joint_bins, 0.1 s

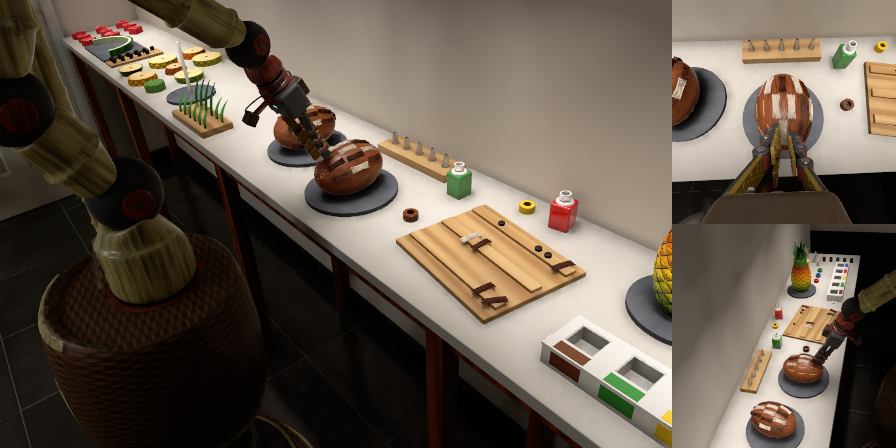R joints -15 -29 35 125 -9 24 12, 432 91 984, 43 5 -90, 17 -99 3, 11. Torso joints 129. Base. Camera 48 -921 1510, 30 77 -55, 90 -43 -11

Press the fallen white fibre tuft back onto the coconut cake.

128 129 129 128 127 127 129 16 128 128 128 128
